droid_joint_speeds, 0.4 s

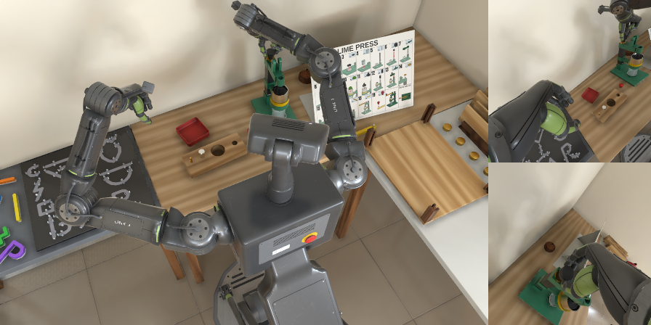R joints 116 18 -112 52 82 -109 108, 607 -264 282, 1 1 -100, 9 -100 0, 26, tips 13 26 124, 23 67 125, 6 67 125, -10 42 56, -22 41 51. L joints 103 56 -45 105 100 -103 44, 398 226 411, -6 -25 -97, -96 26 -1, 35, tips 16 -21 125, 21 -72 125, 5 -72 125, -13 -72 122, -27 -75 109. Torso joints 333. Base. Camera -429 274 1309, 52 -21 -83, -41 -91 -3

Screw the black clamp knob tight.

[0.01, 0.02, 0.00, 0.04, -0.01, 0.02, -0.04, 0.71, -0.013, -0.077, 0.025, 0.005, 0.044, 0.012, 0.000, 0.033, 0.011, 0.000, 0.000, 0.000, 0.000, 0.000, 0.000, 0.00, 0.00, 0.00, 0.00, 0.00, 0.00, 0.00, 0.63, 0.000, 0.000, 0.000, 0.000, 0.000, 0.000, 0.000, 0.000, 0.000, 0.000, 0.000, 0.000, 0.000, 0.000, 0.000, 0.000, 0.000, 0.000, 0.000]
